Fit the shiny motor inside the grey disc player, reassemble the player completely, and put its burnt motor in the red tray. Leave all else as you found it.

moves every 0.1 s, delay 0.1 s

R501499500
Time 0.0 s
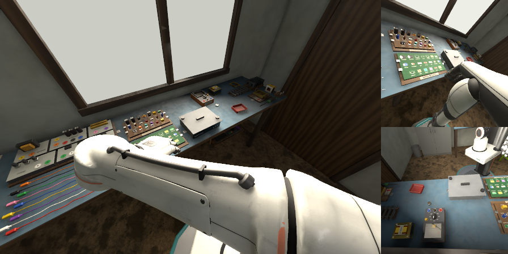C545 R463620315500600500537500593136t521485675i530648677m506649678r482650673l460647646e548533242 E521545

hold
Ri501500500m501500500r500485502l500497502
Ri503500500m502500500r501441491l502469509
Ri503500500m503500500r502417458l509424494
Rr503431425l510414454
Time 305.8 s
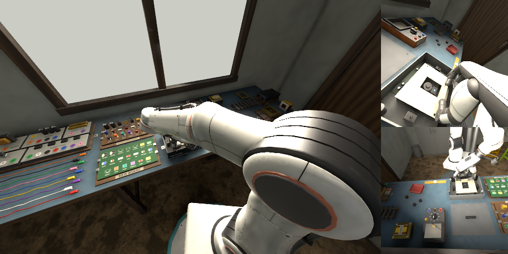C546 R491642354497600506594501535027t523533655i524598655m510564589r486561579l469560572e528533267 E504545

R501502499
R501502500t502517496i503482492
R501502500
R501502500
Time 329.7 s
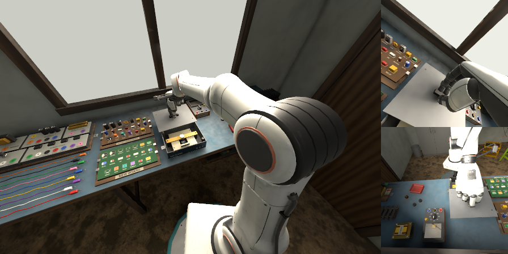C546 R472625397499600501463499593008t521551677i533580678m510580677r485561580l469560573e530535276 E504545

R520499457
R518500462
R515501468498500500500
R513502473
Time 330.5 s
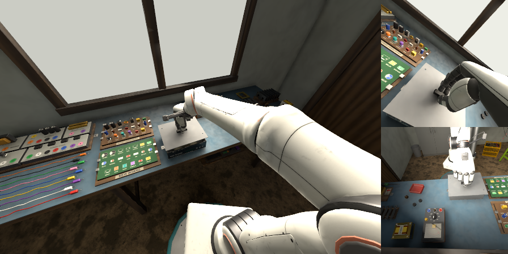C546 R485627369499600500464499593008t521551677i533580678m510580677r485561579l469560572e541533249 E504545

hold
hold
hold
hold
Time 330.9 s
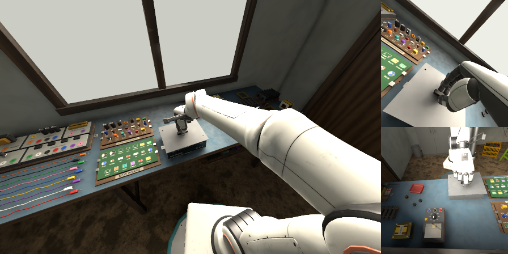C546 R485628368499600500464500593008t521551677i533580678m510580677r485561579l469560572e542533248 E504545

hold
R501499499
R501500499501502500500
R501501499
R501501499
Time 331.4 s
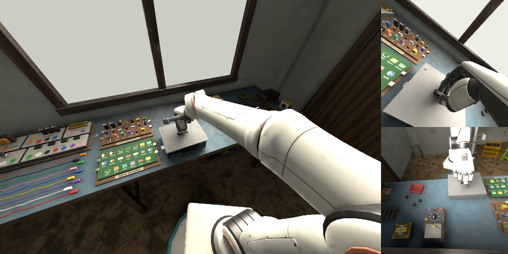C546 R486629367499600500465500594008t521551677i533580678m510580677r485561579l469560572e542533248 E504545

R501501500
R501501500
R501501499
R501501499
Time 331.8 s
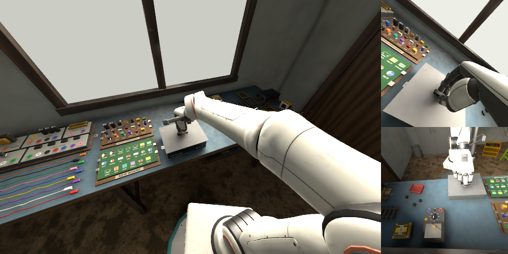C546 R486630367499600500466500594008t521551677i533580678m510580677r485561579l469560572e542533248 E504545

R501501500
R501501500
R501501499
R501501499
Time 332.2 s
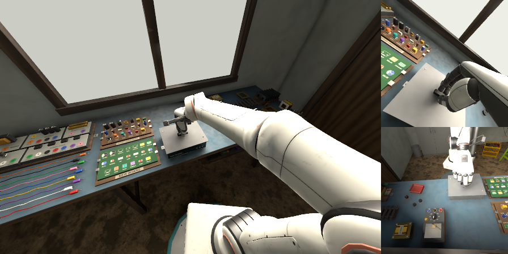C546 R486631368499600500466499594008t521551677i533580678m510580677r485561579l469560572e542533249 E504545

R500501499
R500501500
R501501500
R501501500
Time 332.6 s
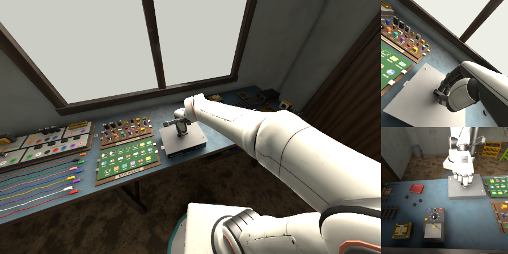C546 R486632367499600500466500594008t521551677i533580678m510580677r485561579l469560572e541533249 E504545

R501501499
R501502499
R501499500
hold
hold
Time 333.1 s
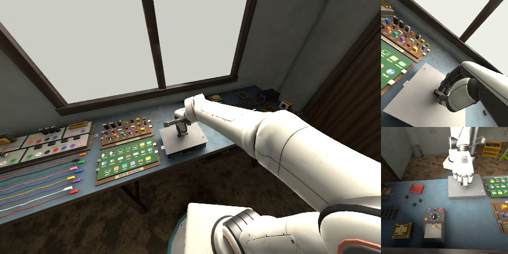C546 R486632368499600500466500594008t521551677i533580678m510580677r485561579l469560572e541533249 E504545

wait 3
R500498499t503520493i498489496m499491496
Rt501508498i499496499m499496499
Rt500499500i500501500m500501500
Rt500499500i500501500
R501499500t500499500i500502500m500502500
R501498500t500498500i500502500m500502500
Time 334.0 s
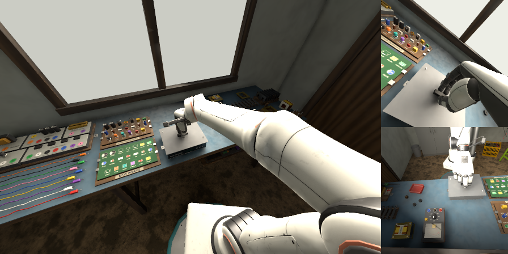C546 R485632367499600500466499594012t521548677i534581679m509582678r485561579l469560572e541533249 E504545

R502492500t500496500i500506500m500505500r500499501l500499501
R504486502t500491500i500510500m500510500r500497504l501497504
R513486509t500493499m500508500r500498504l502495506
R524489517r500498509l501498505
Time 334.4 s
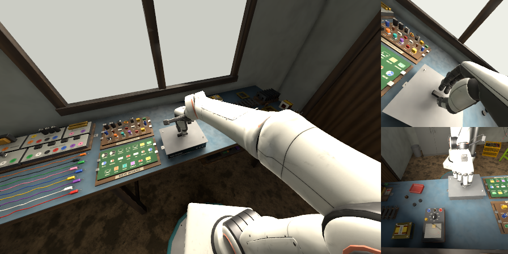C546 R486629368499600500466499594022t521544677i533588679m509588678r486560581l469559574e542533248 E504545

R533493524i500502499
R538496528t501500500r500499504l500500502
R539499530r500500503l501500502
R541499531r500500503l501500502
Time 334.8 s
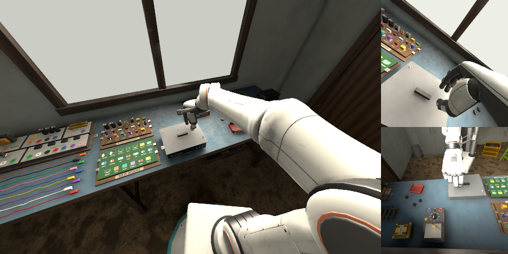C546 R499626378499600500465500594032t521540676i533593678m509592678r486558589l469556579e539532252 E504545

R542499531501500499500t500501500r500500503l501500502
R541500530r500500503l500500502
R541500530l500500503
R540500530
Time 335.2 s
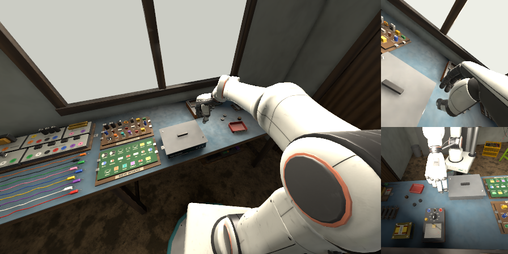C546 R517625392499600500465500594031t522540676i533593678m509592678r486557593l469556582e538533264 E504545

R541499530501500499500
R541500530l501499501
R540499530
R540500530500500499500
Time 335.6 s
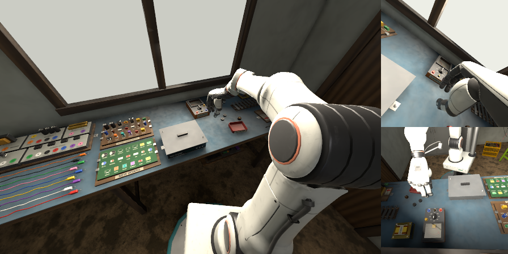C546 R534625405499600500465500594031t522541676i533593678m509592678r486557594l469556584e540535277 E504545

R540502530
R539505529501500499500
R535510525
R530515522
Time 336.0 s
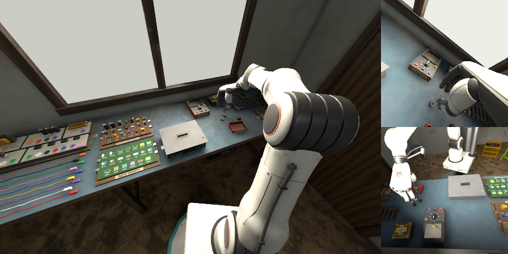C546 R551627419499600499464501593031t522541676i533593678m509592678r486557594l470555585e546540292 E504545

R521520515
R513522509
R506519504
R502514501
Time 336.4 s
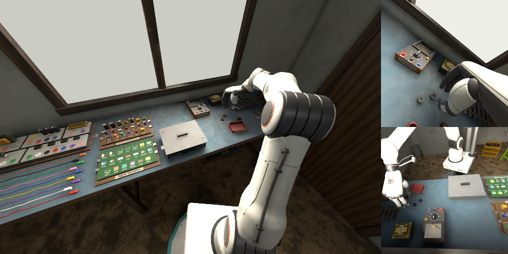C546 R562635426500600499464501593031t522541676i533593678m509592678r486557594l470555585e551546301 E504545

R501507499
hold
hold
R499499499
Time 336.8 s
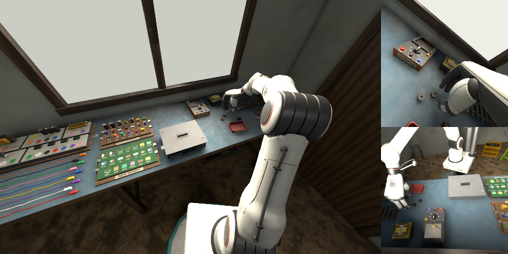C546 R562639427500600500464500593031t522541676i533593678m509592678r486557594l470555585e552546302 E504545

hold
hold
hold
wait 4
R494503497
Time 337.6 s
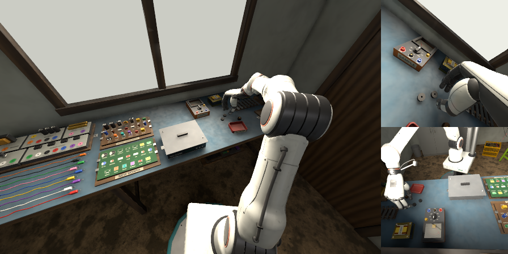C546 R562639427500600500464500593031t522541676i533593678m509592678r486557594l470555585e552546302 E504545

R489507496
R490510496
R494511497
R496510498
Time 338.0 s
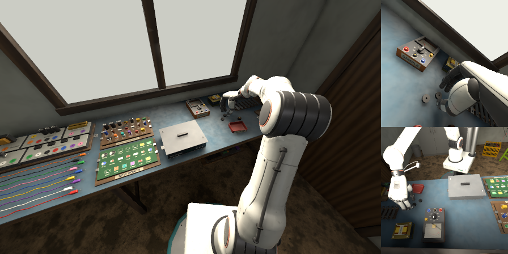C546 R559643426500600500464500593031t522541676i533593678m509592678r486557594l470555585e551546302 E504545

R499509499
R500507499
R500505499
hold
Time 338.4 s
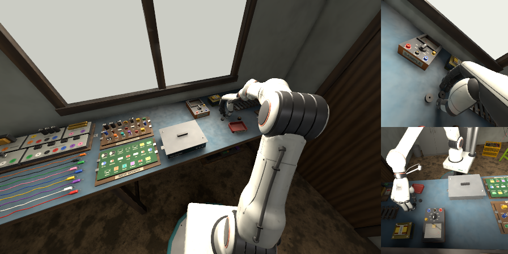C546 R558647425500600500464500593031t522541676i533593678m509592678r486557594l470555585e550546303 E504545

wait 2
Rt500504500i500496500m500495500
hold
Ri500496500m500495500
Rt500504500i500496500m500495500
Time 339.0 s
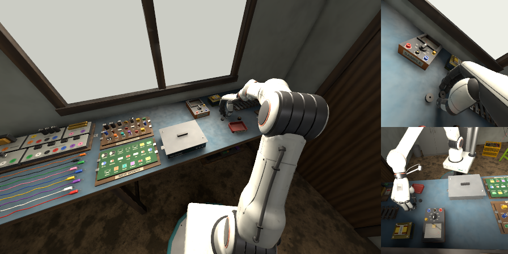C546 R558647425500600500464500593025t522543676i533590678m509588678r486557594l470555585e551546303 E504545

Rt500504500i500496500m500495500
R500500500t500505500i500496500m500495500
Rt500501500i500496500m499500500
Ri500496500
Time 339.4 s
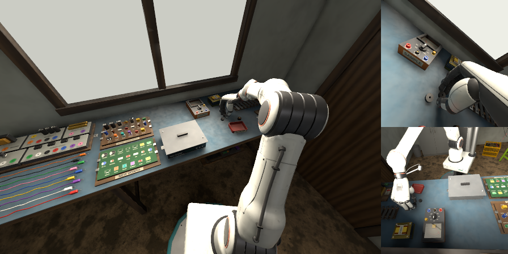C546 R558647426500600500464500593019t522544677i534585678m509583678r486557594l470555585e551547303 E504545

Ri500496500
Ri500496500
Ri500495500
Rt500504499i500500499m500499500
